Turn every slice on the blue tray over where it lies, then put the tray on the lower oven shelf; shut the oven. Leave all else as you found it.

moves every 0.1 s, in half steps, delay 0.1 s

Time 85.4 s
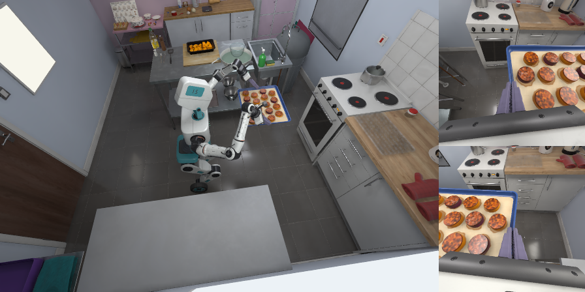C556 R578742457564576515506514401004e507745402 L572742553565575489506480402003e487742603

B573497464
B571497465
B570498466
B568498467
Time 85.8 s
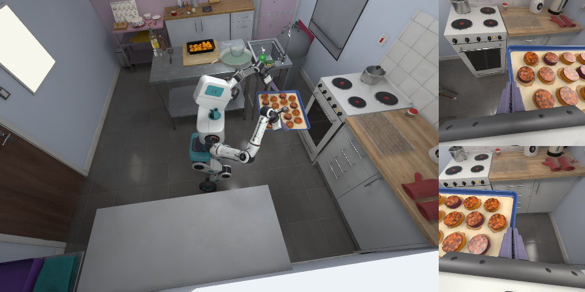C556 R605742441565576508496514401004e528745394 L609742538564575482496480402003e530742597

B566498468
B564498469
B561499471
B558499472
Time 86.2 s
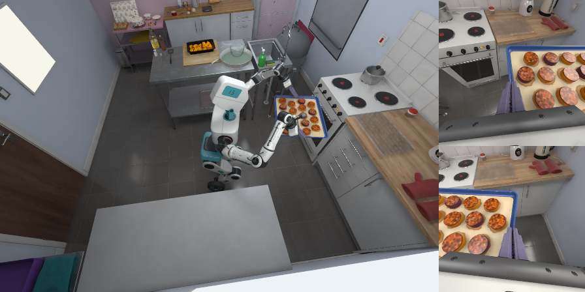C556 R628742425565576501486514402004e547745386 L641742521562575476486480403003e569742587

B555499473
B552499475
B548499477
B544499479
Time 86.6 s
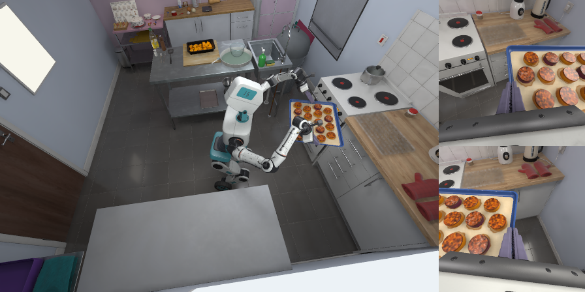C556 R645742411565576496478514403004e562745377 L667742505560575471479480404003e601742576

B540499481
R496494501 B536499482
R497494502 L495494504 B531499484
B527500487
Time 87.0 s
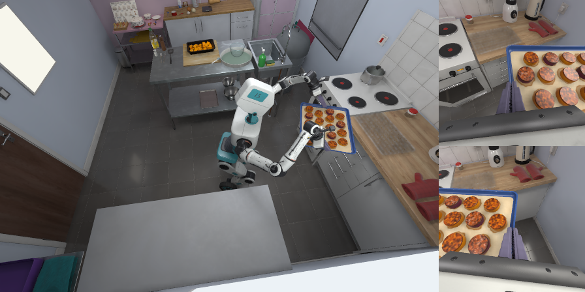C556 R657742399565576492473514405004e573745370 L684742492558575468473480406003e623742567

B522500490
B518500492
B513500493
B508500495
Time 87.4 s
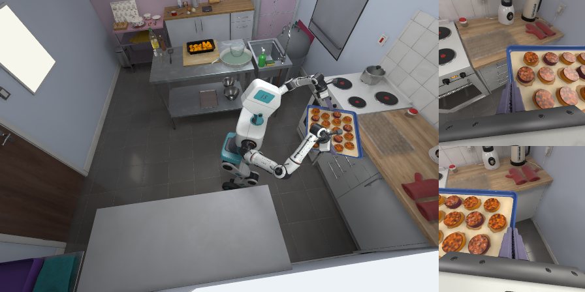C556 R663742393564576491470514406004e579745366 L692742485557575466471480406003e635742561

hold
hold
hold
L498494501
